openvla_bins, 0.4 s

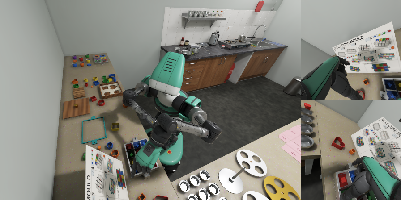R 13 364 797, -6 78 63, -36 57 -74, 66, tips 15 -8 124, 15 103 124, 6 44 74, -10 40 66, -21 39 59. L -32 273 566, -6 77 64, 67 -44 60, 71, tips 15 12 123, 16 -104 124, 6 -43 74, -10 -40 66, -22 -39 59. Base. Camera 854, 7 -77 -64

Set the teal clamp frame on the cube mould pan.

122 126 130 128 125 126 144 128 139 128 128 118 129 128 128 128 128 128 128 128 128 128 125 128 132 128 128 128 152 128 118 129 127 137 129 128 128 128 128 128 128 128 128 128 128 128 128
